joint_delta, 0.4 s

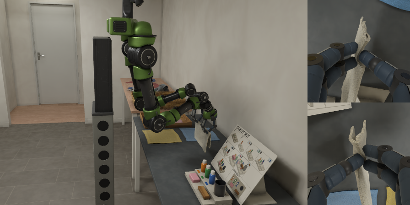R joints -20 7 106 -16 -77 -156, 543 -85 999, 0 1 -100, -100 9 0, 0, tips 0 -2 141, 12 13 145, -12 13 145. L joints -16 6 108 -14 -77 -160, 542 113 1003, 0 1 -100, 100 9 0, 0, tips 0 9 146, 12 -9 146, -12 -8 147. Torso joints 748. Base. Camera -126 -1546 1632, 20 94 -28, 98 -20 3

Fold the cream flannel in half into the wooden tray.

R498500500498499501500t500512494i500488495m500488496 L502499501501500499500t500478488i500516492m500517492 B487553499
